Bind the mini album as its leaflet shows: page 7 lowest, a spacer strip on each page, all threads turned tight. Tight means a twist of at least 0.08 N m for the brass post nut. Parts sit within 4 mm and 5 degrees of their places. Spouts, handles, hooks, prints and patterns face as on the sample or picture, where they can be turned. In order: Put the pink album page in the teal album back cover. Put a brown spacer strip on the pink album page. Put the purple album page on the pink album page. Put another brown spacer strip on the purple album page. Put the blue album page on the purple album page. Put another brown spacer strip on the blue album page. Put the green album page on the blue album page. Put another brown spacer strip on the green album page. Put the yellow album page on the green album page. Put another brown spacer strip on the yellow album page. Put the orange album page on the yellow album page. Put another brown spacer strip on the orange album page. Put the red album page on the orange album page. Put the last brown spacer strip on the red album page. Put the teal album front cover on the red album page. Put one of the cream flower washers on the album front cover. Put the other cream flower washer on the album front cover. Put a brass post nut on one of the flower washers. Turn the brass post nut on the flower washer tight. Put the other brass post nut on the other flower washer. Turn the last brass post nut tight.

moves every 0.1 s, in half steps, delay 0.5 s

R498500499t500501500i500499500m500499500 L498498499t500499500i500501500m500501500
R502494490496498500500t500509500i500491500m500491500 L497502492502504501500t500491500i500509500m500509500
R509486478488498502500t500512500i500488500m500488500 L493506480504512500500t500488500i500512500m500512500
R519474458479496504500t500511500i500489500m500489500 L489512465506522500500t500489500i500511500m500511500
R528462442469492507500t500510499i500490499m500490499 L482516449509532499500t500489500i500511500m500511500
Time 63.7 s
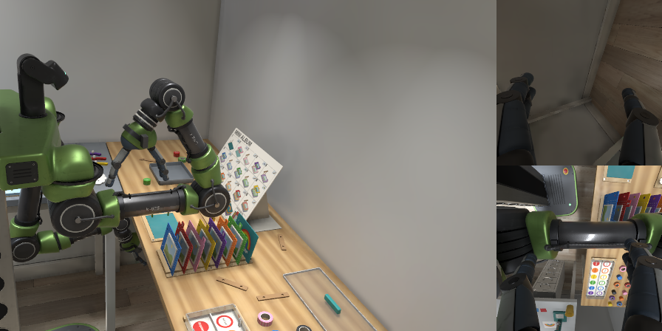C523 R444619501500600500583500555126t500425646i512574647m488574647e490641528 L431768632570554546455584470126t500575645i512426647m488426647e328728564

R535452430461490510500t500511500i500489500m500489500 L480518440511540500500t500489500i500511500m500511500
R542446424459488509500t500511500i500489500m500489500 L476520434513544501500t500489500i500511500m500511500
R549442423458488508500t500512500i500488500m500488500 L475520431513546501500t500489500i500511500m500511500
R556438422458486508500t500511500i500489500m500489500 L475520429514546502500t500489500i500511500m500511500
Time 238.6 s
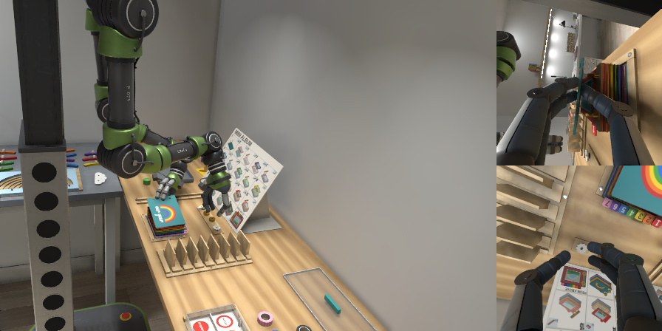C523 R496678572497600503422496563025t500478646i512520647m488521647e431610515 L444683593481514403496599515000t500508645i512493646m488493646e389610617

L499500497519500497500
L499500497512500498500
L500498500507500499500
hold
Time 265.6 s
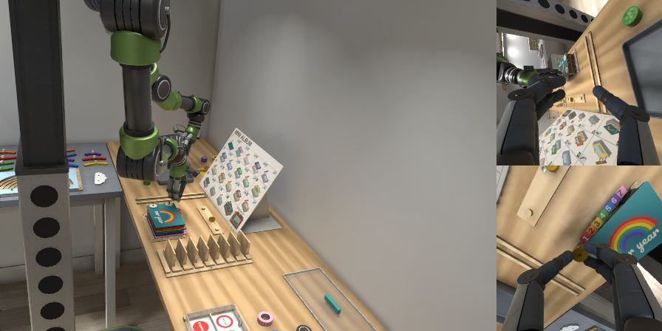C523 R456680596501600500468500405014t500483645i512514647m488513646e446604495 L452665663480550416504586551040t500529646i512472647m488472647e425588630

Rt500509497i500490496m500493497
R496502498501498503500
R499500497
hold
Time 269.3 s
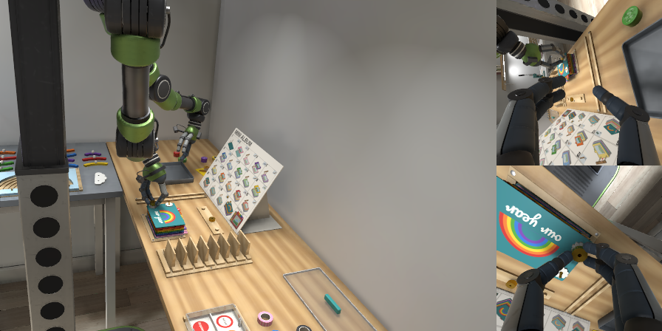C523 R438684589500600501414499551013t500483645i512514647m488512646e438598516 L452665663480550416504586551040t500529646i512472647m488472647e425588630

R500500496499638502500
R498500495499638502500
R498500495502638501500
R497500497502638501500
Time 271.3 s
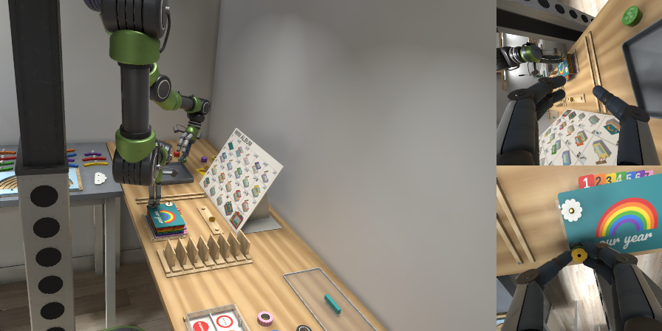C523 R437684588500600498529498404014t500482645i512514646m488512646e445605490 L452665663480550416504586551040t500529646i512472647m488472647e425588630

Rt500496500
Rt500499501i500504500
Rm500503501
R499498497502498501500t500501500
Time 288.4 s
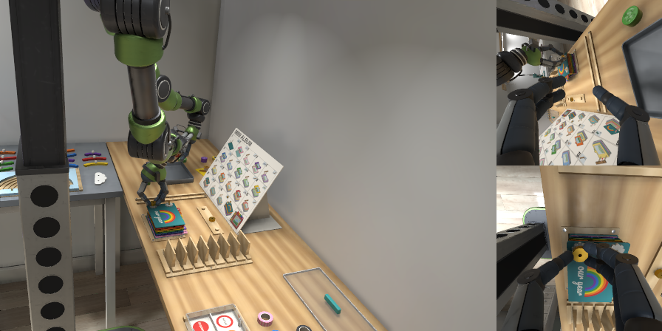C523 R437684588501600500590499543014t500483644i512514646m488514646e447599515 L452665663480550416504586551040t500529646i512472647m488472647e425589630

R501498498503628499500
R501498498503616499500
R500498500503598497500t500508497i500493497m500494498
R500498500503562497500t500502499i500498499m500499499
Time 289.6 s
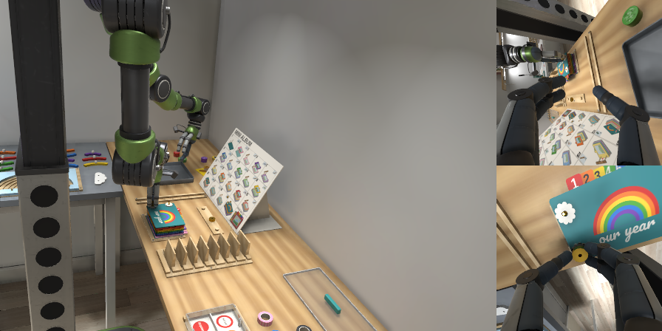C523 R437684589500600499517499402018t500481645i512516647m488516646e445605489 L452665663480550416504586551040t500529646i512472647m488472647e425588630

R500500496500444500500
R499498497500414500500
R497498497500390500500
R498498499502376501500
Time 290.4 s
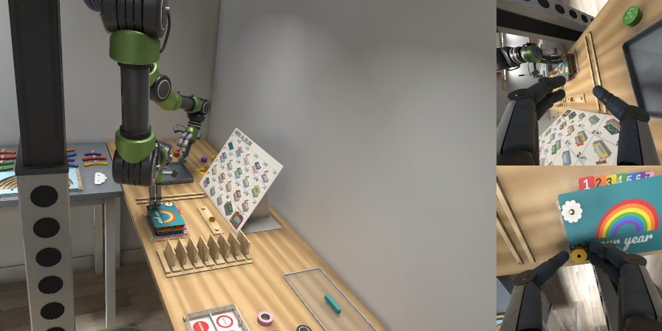C523 R437684588501600499542499409030t500476646i512523647m488523646e445605490 L452665663480550416504586551040t500529646i512472647m488472647e425588630

R500496496499362502500
R500498496497362501500
R500498496498362499500
R500498496498362499500
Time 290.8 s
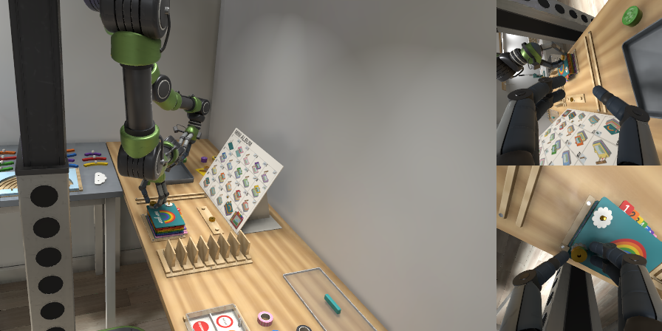C523 R437685588501600500592499462030t500476646i512523647m488523646e446604499 L452665663480550416504586551040t500529646i512472647m488472647e425588630

R500498496498362499500
R499498497498362499500
R499498497498362499500
R499496497498364499500
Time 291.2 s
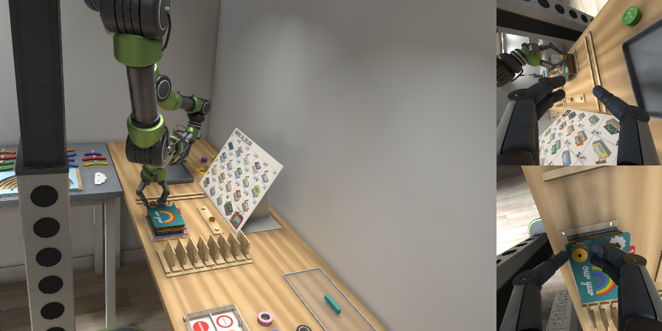C523 R437684588500600501591499541030t500476646i512523647m488523646e447600513 L452665663480550416504586551040t500529646i512472647m488472647e425588630

R499496497498364499500
R501498498498362499500
R501500498498362499500
R501498498499362497500
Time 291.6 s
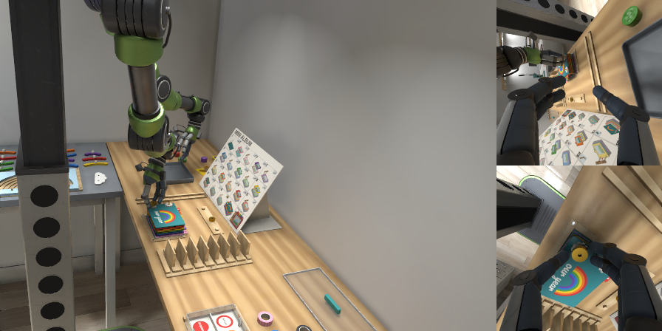C523 R438685588500600501533499594030t500476646i512523647m488523646e444595524 L452665663480550416504586551040t500529646i512472647m488472647e425589630

R500498496499362497500
R499498497501362498500
R499498497501362498500
R499500497500362500500
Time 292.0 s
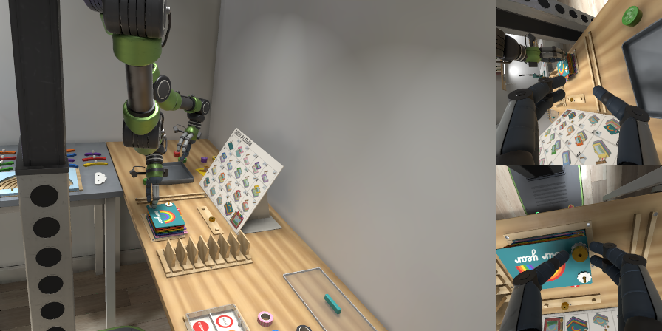C523 R438684588499600501455499589030t500476646i512523647m488523646e440595524 L452665663480550416504586551040t500529646i512472647m488472647e425589630

R499500497501362498500
R499500497501364498500
R499498497501364498500
R499498497500364500500
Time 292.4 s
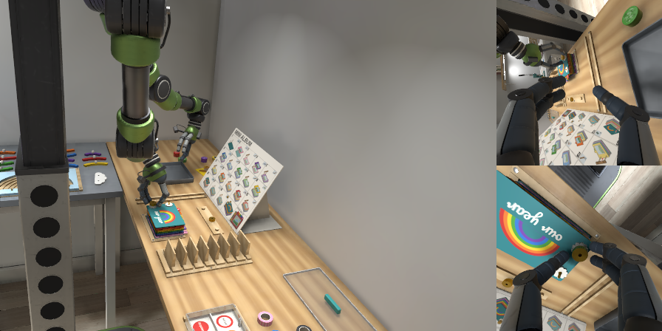C523 R438684589499600500404499528030t500476646i512523647m488523646e438599514 L452665663480550416504586551040t500529646i512472647m488472647e425588630

R499500497502374501500
R501500498502386501500
R501498498502406501500
R500498500502440501500
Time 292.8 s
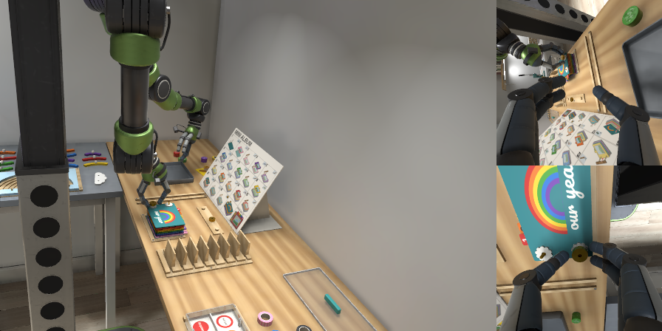C523 R437685589500600499413499450030t500476646i512523647m488523646e441603500 L452665663480550416504586551040t500529646i512472647m488472647e425588630

hold
hold
Rt500505500i500495500m500495500
hold
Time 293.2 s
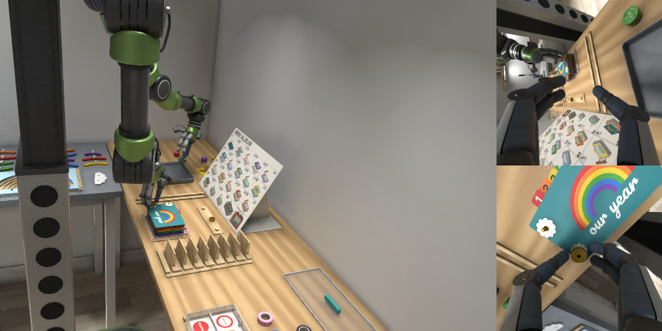C523 R437685588500600499471499404030t500476646i512523647m488523646e444605490 L452665663480550416504586551040t500529646i512472647m488472647e425588630

Rt500505500i500495500
Rt500505500i500495500m500495500
Rt500505500i500495500m500495500
Rt500501500i500495500
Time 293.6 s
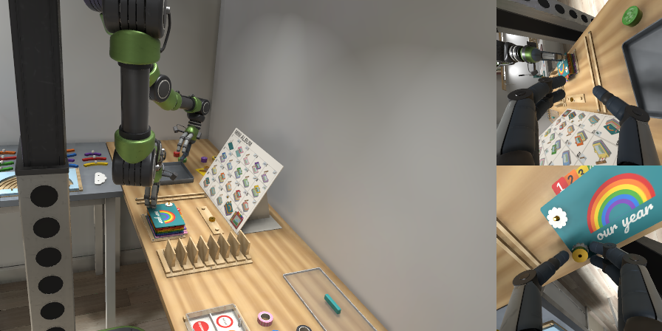C523 R437684589500600500497500400030t500476646i512523647m488523646e444605488 L452665663480550416504586551040t500529646i512472647m488472647e425588630

Ri500499500m500495500
Rt500506498i500497499m500497499
Rt500513495i500493497m500494497
Rt500518493i500489496m500490496
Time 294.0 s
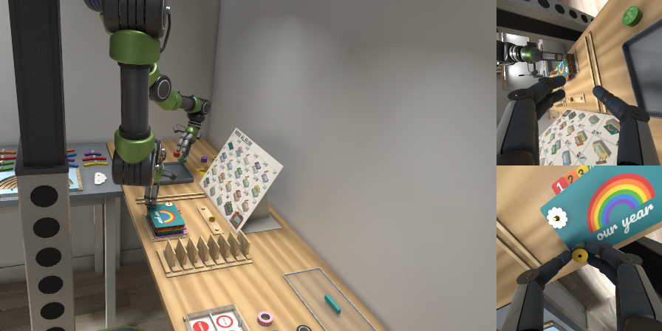C523 R437684589500600500497500400020t500481646i512518647m488518646e444605488 L452665663480550416504586551040t500529646i512472647m488472647e425588630

R499500497500512500500i500489496m500490496
R500498496500542500500i500489496
R500498496500574500500m500489496
R500498496501602498500
R502498496501620498500
R502498496503632497500
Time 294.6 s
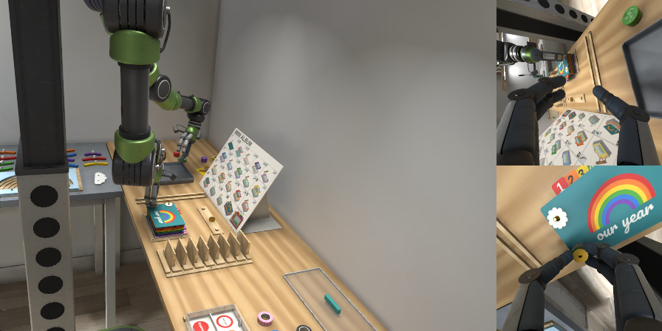C523 R437684589500600500497500400014t500484645i512515646m488515646e444605488 L452665663480550416504586551040t500529646i512472647m488472647e425588630

R502498496503638497500
R502498496502640496500
R501496498501638498500
R501496498501638498500
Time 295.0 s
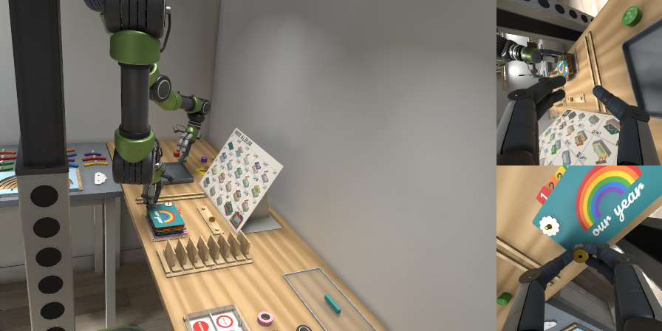C523 R437685589499600499464499407014t500484645i512514646m488515646e444605491 L452665663480550416504586551040t500529646i512472647m488472647e425588630

R501498498501638498500
R501498498498638499500
R499498497498638499500
R499496497500638500500
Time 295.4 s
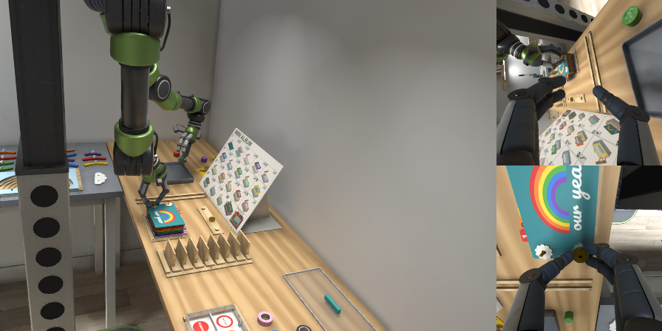C523 R437685588499600500408499460014t500484645i512514646m488515646e440603501 L452665663480550416504586551040t500529646i512472647m488472647e425588630

R500498496500638500500
R500498496499638502500
R500498496499638502500
R499498497499638502500
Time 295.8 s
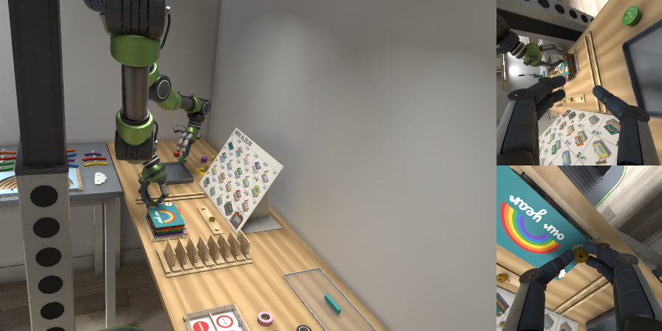C523 R438685588500600501408500539013t500484645i512514646m488515646e438599515 L452665663480550416504586551040t500529646i512472647m488472647e425588630

R499498497500638500500
R499498497502638501500
R499498497502638501500
R499500497501640503500
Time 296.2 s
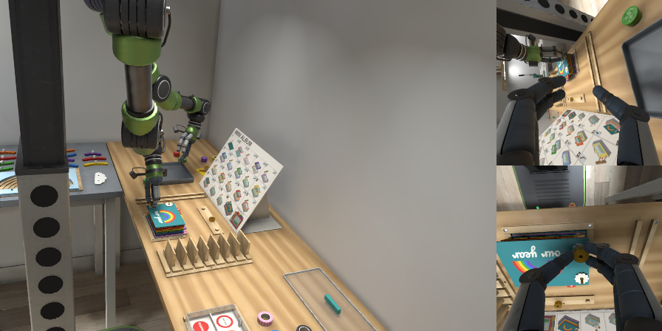C523 R437685588500600501464500593013t500485645i512515646m488516646e440594525 L452665663480550416504586551040t500529646i512472647m488472647e425588630

R499500497501640503500
R500500496502640501500
R500500496502640501500
R502500496504640502500
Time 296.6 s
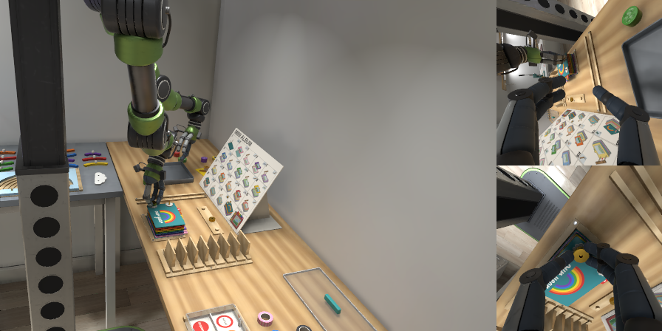C523 R437685588501600500542500591014t500485645i512515646m488516646e445595524 L452665663480550416504586551040t500529646i512472647m488472647e425589630

R502500496504640502500
R502500496504640500500
R502500496503640499500
R502500496503632499500
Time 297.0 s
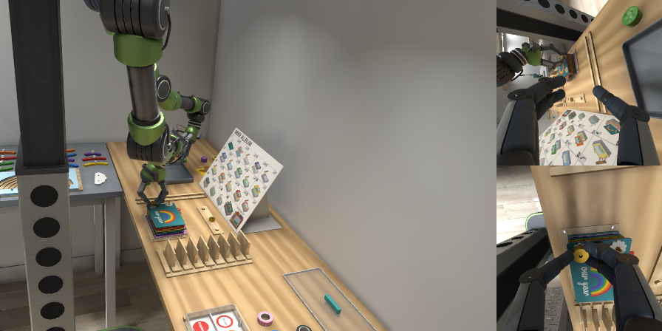C523 R437685588501600499595500532014t500485645i512515646m488515646e447600513 L452665663480550416504586551040t500529646i512472647m488472647e425589630

R500500496504620500500
R500500496505606498500t500512495i500492497m500491497
R500498496505574498500t500505498i500497499m500497499
Rt500499500i500501500m500501500
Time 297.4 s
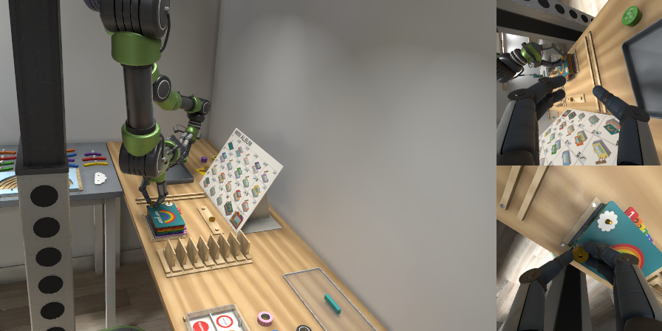C523 R437685589500600499588499453014t500484645i512515646m488515646e446604498 L452665663480550416504586551040t500529646i512472647m488472647e425588630

Rt500499500i500503500m500502500
R501498498503502499500t500498500i500504500m500504500
Rt500497500i500505500m500505500
Rt500495499i500506500m500506500
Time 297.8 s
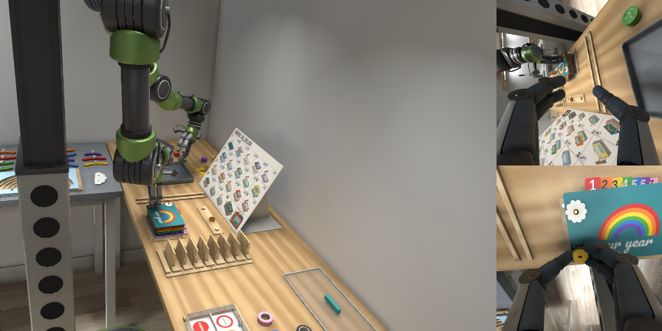C523 R437685589500600498535498406014t500484645i512514646m488515646e445605490 L452665663480550416504586551040t500529646i512472647m488472647e425588630

Rt500495499i500505500m500505500
Rt500497500
hold
Ri500501500
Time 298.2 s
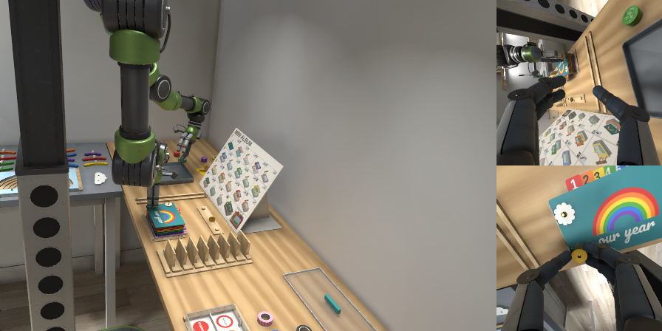C523 R437685588500600500519499402019t500480646i512516646m488516646e445605488 L452665663480550416504586551040t500529646i512472647m488472647e426588630

R498498499
hold
hold
hold
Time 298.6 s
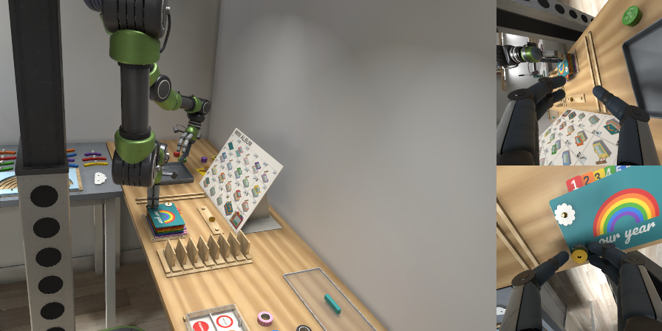C523 R437685589500600500519500402030t500475645i512522646m488523646e445605488 L452665663480550416504586551040t500529646i512472647m488472647e426588630

R499498497500468500500
R499500497500434500500
R499500497500406500500
R498498499499392502500
R498498499499384502500
R498498499501380503500
R496498498501378503500
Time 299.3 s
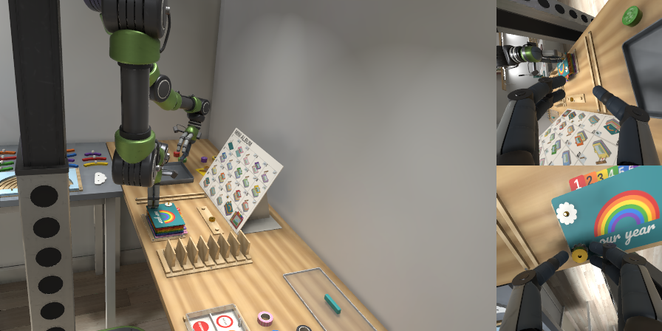C523 R437685588501600500527499404031t500475646i512523646m488523646e445605488 L452665663480550416504586551040t500529646i512472647m488472647e425588630

R496498498501380503500
R499498497499380502500
R499498497500380500500
R499496497500404500500
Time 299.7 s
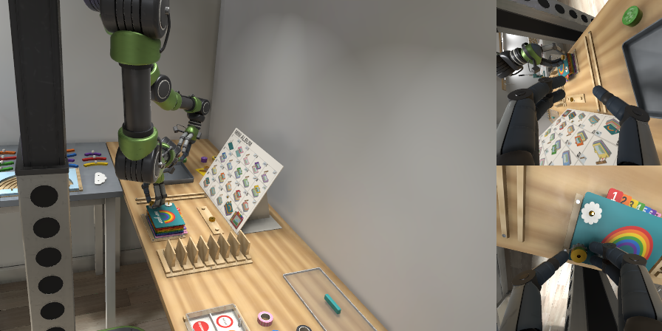C523 R437685588501600499578499438031t500475646i512523646m488523646e446604494 L452665663480550416504586551040t500529646i512472647m488472647e425588630

R497496497497442501500
hold
Rt500501500
R500500496500500500500t500505500i500496500m500496500
